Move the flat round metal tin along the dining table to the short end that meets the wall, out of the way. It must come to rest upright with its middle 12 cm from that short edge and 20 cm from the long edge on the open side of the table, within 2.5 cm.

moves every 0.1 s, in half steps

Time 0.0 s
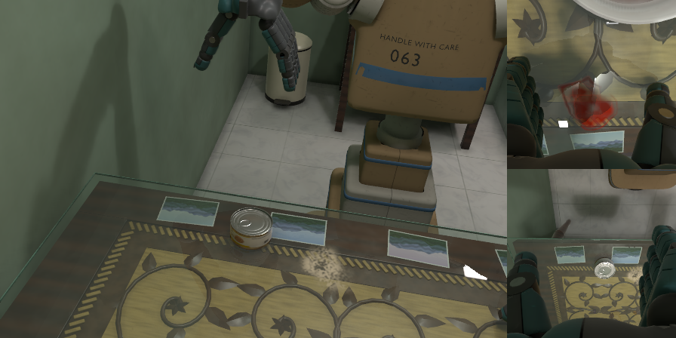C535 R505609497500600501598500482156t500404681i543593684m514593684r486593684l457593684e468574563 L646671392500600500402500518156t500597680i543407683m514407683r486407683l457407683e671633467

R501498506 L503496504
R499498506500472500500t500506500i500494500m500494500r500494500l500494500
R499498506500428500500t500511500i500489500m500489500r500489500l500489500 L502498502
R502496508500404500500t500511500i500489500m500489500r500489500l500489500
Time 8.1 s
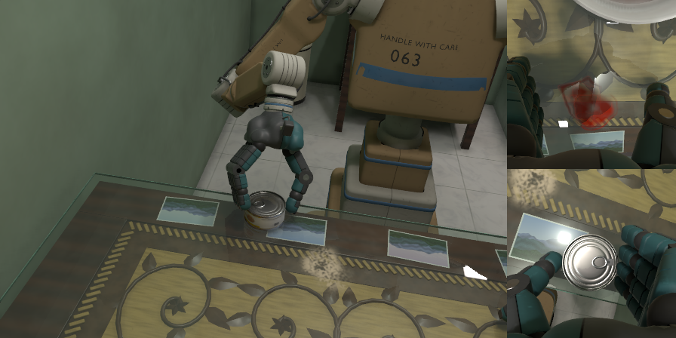C535 R518667462492583445401485492081t500444681i543551683m514551683r486551683l457551683e499658562 L646671392500600500402500518156t500597680i543407683m514407683r486407683l457407683e671633467

Rt500525496i500491499m500491499r500491499l500491499
hold
R500492502t500525496i500487499m500487499r500486499l500487499
R500482502t500524496
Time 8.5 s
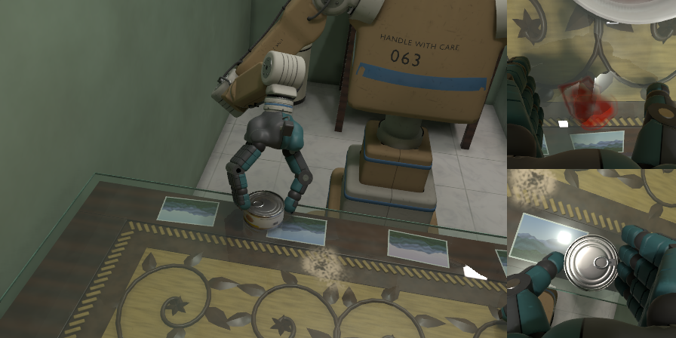C535 R518667462492583445401485492076t500448680i543551683m514551683r486551683l457551683e499658562 L646671392500600500402500518156t500597680i543407683m514407683r486407683l457407683e671633467

R498466500
R487444499r500487499
R479430496
R474444495
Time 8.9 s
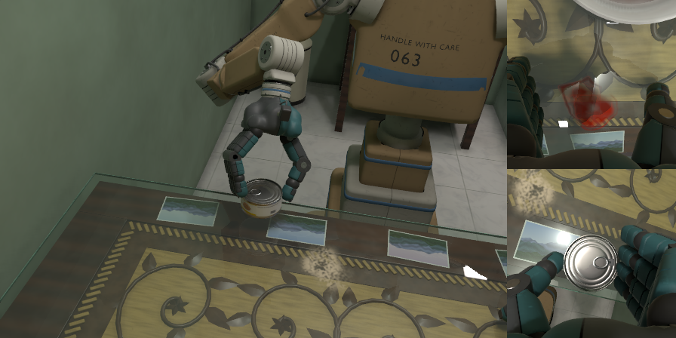C535 R516657461491583445401485493076t500448680i543550683m514550683r486550683l457550683e487646558 L646671392500600500402500518156t500597680i543407683m514407683r486407683l457407683e671633467

R476466495
R487484499
R496492501
R500494502
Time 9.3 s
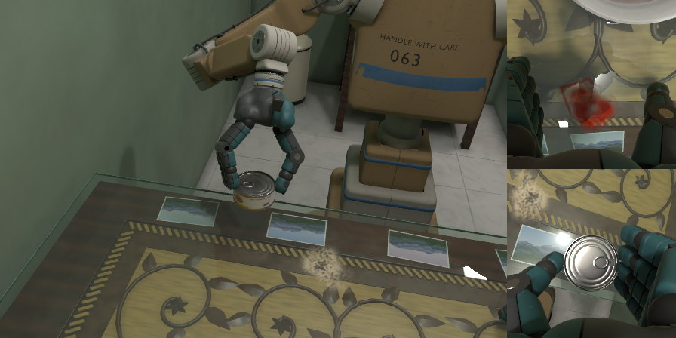C535 R512653460492583445401485492076t500448680i543550683m514550683r486550683l457550683e481637559 L646671392500600500402500518156t500597680i543407683m514407683r486407683l457407683e671633467

hold
R498494502
R490494500
R477494497500502500500
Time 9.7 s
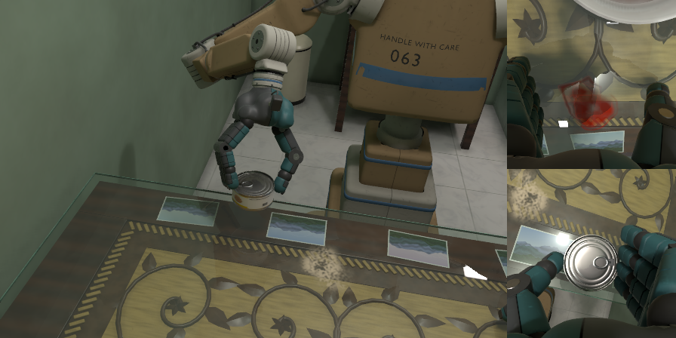C535 R511653460492583445401485492076t500448680i543550683m514550683r486550683l457550683e480636559 L646671392500600500402500518156t500597680i543407683m514407683r486407683l457407683e671633467

R453494489500506500500
R431494482498510500500
R416492479498512500500
R407490476500514500500
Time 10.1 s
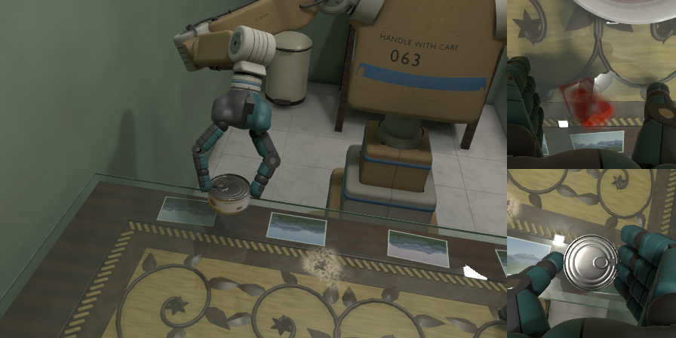C535 R497653456488583446401485499076t500448680i543550683m514550683r486550683l457550683e474625563 L646671392500600500402500518156t500597680i543407683m514407683r486407683l457407683e671633467

R405490477500516500500
R405490477498518502500
R405492475498520502500
R407494474498520502500
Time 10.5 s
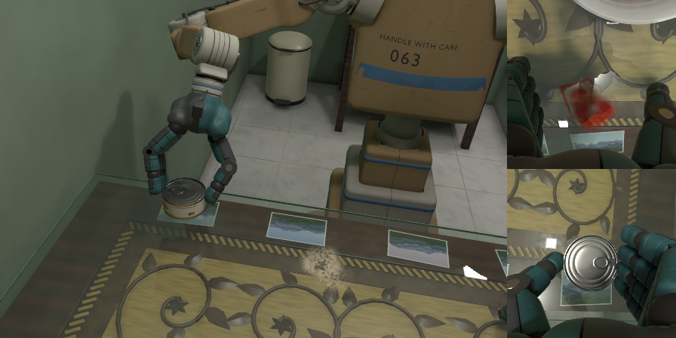C535 R476652450482584448402486512076t500448680i543550683m514550683r486550683l457550683e472619562 L646671392500600500402500518156t500597680i543407683m514407683r486407683l457407683e671633467

R407496474498518502500
R407502476498518502500
R412512478498516502500
R420522480498514502500
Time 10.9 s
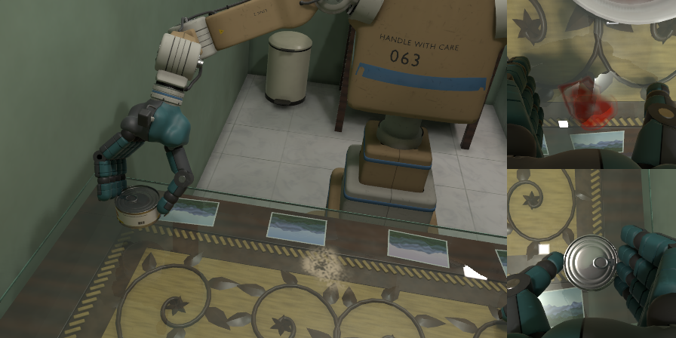C535 R457653444476584451404486523076t500448680i543550683m514550683r486550683l457550683e473621556 L646671392500600500402500518156t500597680i543407683m514407683r486407683l457407683e671633467

R435532483498512502500
R454538487498508502500
R474540493498506502500
R492534500
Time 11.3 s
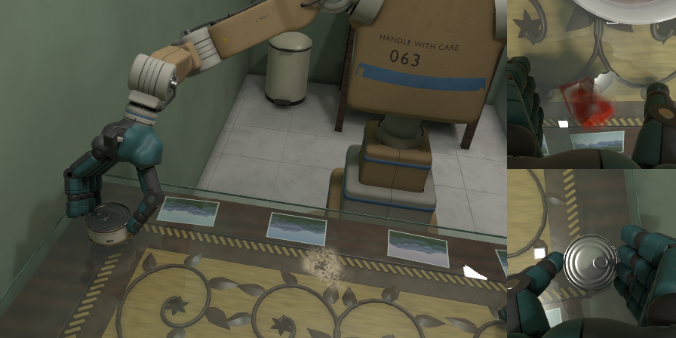C535 R443662440473584452406486530076t500448680i543550683m514550683r486550683l457550683e476626551 L646671392500600500402500518156t500597680i543407683m514407683r486407683l457407683e671633467

R500524502
R502512502
R502502502
hold
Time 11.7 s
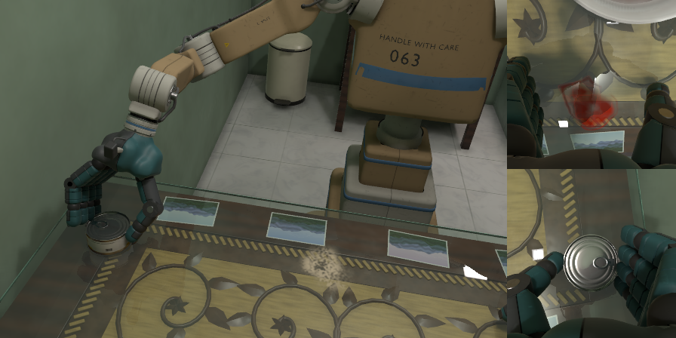C535 R443667440471583452406485531076t500448680i543550683m514550683r486550683l457550683e477629551 L646671392500600500402500518156t500597680i543407683m514407683r486407683l457407683e671633467

hold
hold
hold
R505498503
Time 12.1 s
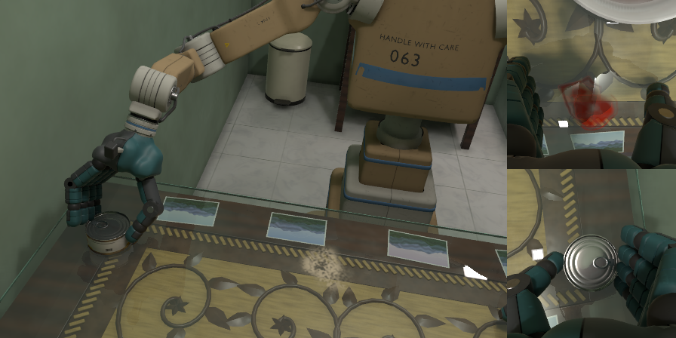C535 R443667440471583452406485531076t500448680i543550683m514550683r486550683l457550683e477629551 L646671392500600500402500518156t500597680i543407683m514407683r486407683l457407683e671633467

hold
hold
hold
Rt500513499i500494500m500494500r500494500l500494500
Rt500500501i500501500m500501500r500501500l500501500
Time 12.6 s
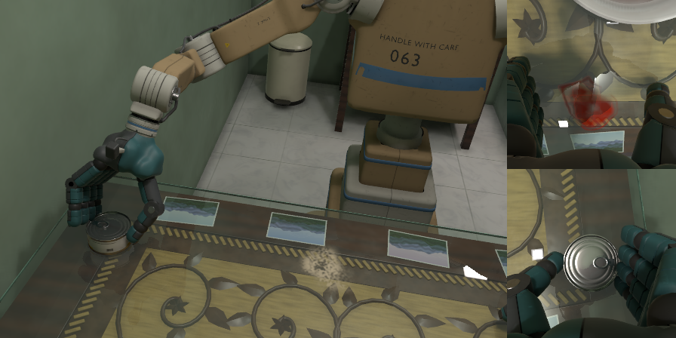C535 R443667440471583452406485530077t500447680i543550683m514550683r486550683l457550683e478629551 L646671392500600500402500518156t500597680i543407683m514407683r486407683l457407683e671633467

Rt500499500
Rt500499500i500501500m500501500r500502500l500501500
Rt500498500i500502500m500502500r500502500l500502500
Rt500498500i500503500m500503500r500503500l500503500
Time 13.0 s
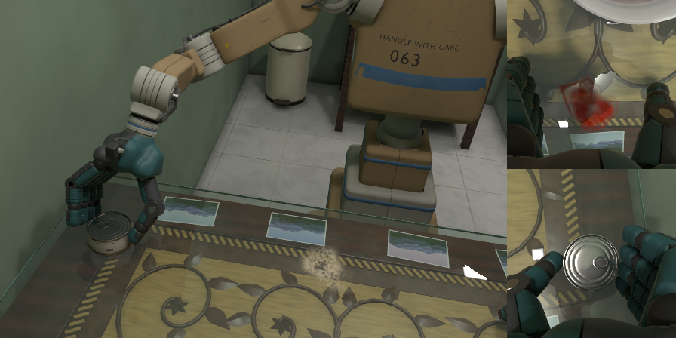C535 R443667440471583452406485531082t500445680i543552683m514552683r486552683l457552683e477629552 L646671392500600500402500518156t500597680i543407683m514407683r486407683l457407683e671633467

Rt500491500i500508500m500508500r500509500l500508500
Rt500489500r500509500
Rt500492500r500506500
Rt500496500
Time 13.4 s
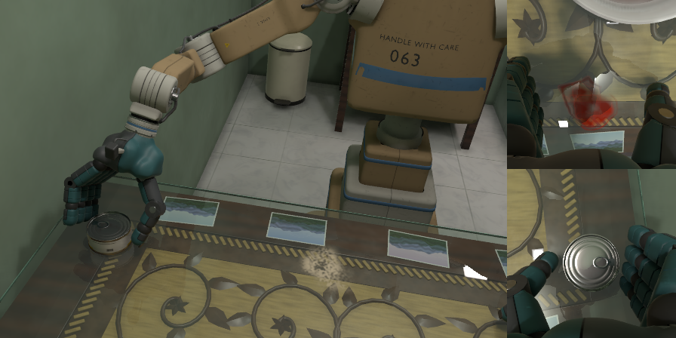C535 R443667440471583452406485531097t500437680i543559683m514559683r486559683l457559683e477629552 L646671392500600500402500518156t500597680i543407683m514407683r486407683l457407683e671633467

Rt500499500i500501500m500501500l500501500
hold
R503488504t500495500i500506500m500506500r500506500l500506500
R504478507t500489500i500511500m500511500r500511500l500511500
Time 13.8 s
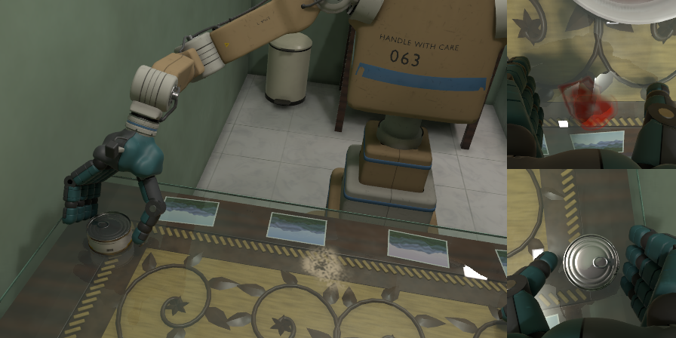C535 R443666440471583452406485531102t500435680i543563683m514563683r486563683l457563683e477629552 L646671392500600500402500518156t500597680i543407683m514407683r486407683l457407683e671633467

R509456514t500487500i500513500m500513500r500513500l500513500
R513432522
R517414531498502500500
R522406538496504499500
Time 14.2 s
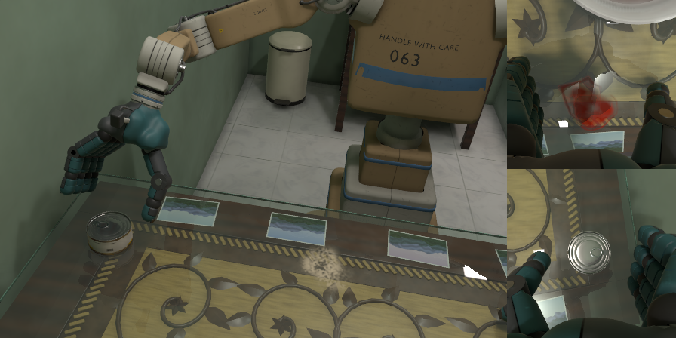C535 R446652445470582452406485532123t500425681i543573683m514573683r486573683l457573683e472620557 L646671392500600500402500518156t500597680i543407683m514407683r486407683l457407683e671633467

R525410542495506497500
R523422542495506497500
R520440535496504499500
R514458526
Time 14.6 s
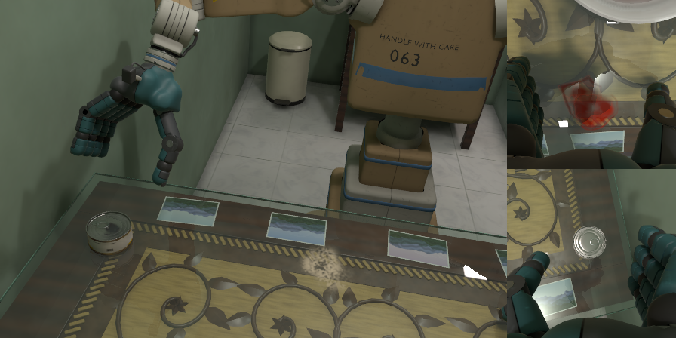C535 R451639452469581450408487536124t500424681i543573683m514573683r486573683l457573683e467599567 L646671393500600500402500518156t500597680i543407683m514407683r486407683l457407683e671633467

R508476517500500498500
hold
hold
hold
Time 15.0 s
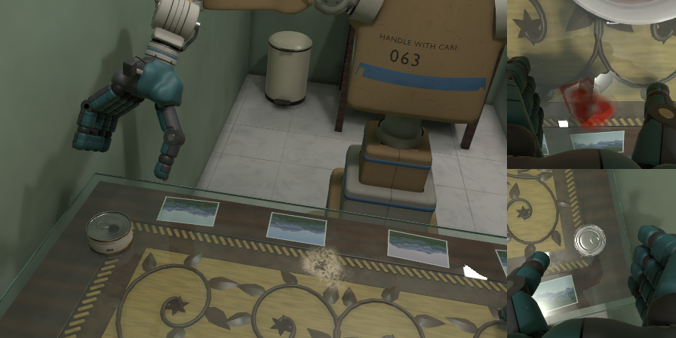C535 R451636454470581450408488536124t500424681i543573683m514573683r486573683l457573683e467594569 L646671392500600500402500518156t500597680i543407683m514407683r486407683l457407683e671633467

hold
hold
hold
R502494508
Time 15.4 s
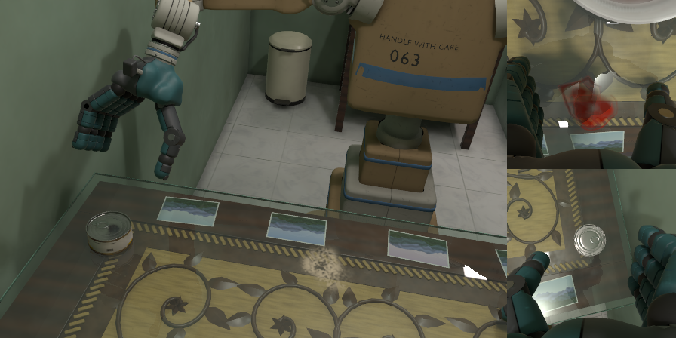C535 R451636454470581450407488536124t500424681i543573683m514573683r486573683l457573683e467594569 L646671392500600500402500518156t500597680i543407683m514407683r486407683l457407683e671633467

hold
R501494506
hold
hold
hold
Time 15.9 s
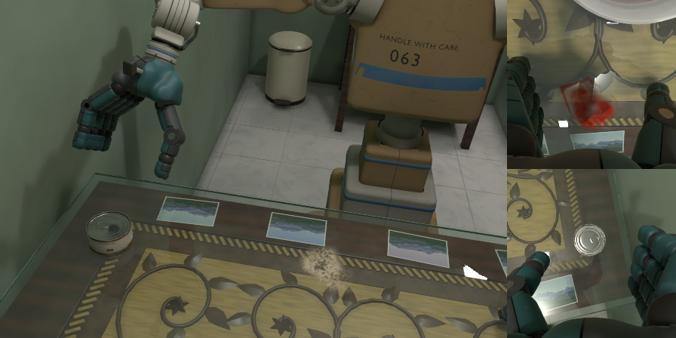C535 R451636454470581450407488536124t500424681i543573683m514573683r486573683l457573683e467593569 L646671392500600500402500518156t500597680i543407683m514407683r486407683l457407683e671633467

hold
hold
hold
hold
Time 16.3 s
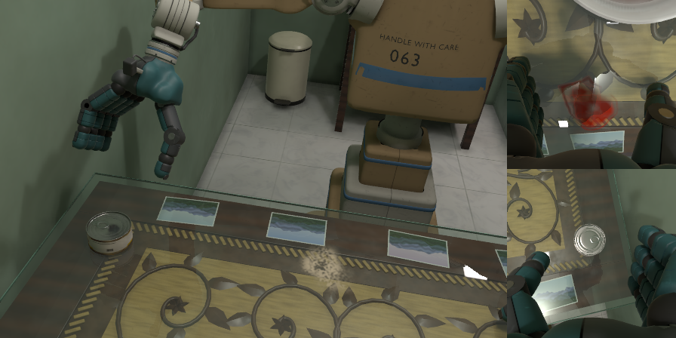C535 R451636454470581450407488536124t500424681i543573683m514573683r486573683l457573683e467593569 L646671392500600500402500518156t500597680i543407683m514407683r486407683l457407683e671633467

hold
hold
hold
hold
hold
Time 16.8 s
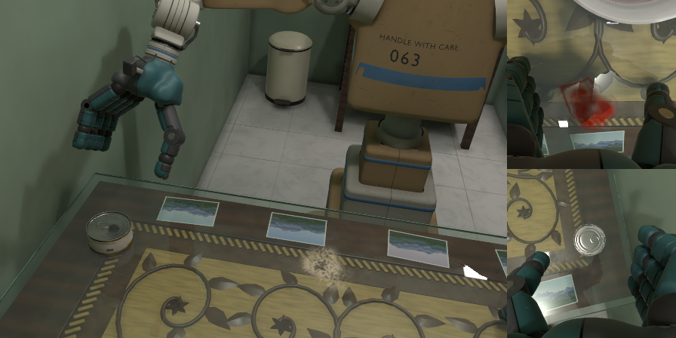C535 R451636454470581450407488536124t500424681i543573683m514573683r486573683l457573683e467593569 L646671392500600500402500518156t500597680i543407683m514407683r486407683l457407683e671633467

hold
hold
hold
hold
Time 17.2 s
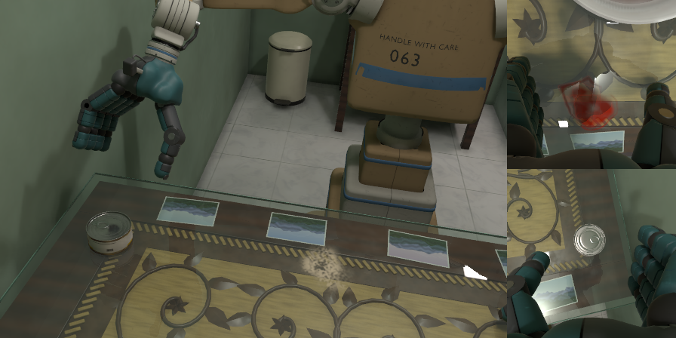C535 R451636454470581450407488536124t500424681i543573683m514573683r486573683l457573683e467593569 L646671392500600500402500518156t500597680i543407683m514407683r486407683l457407683e671633467

done
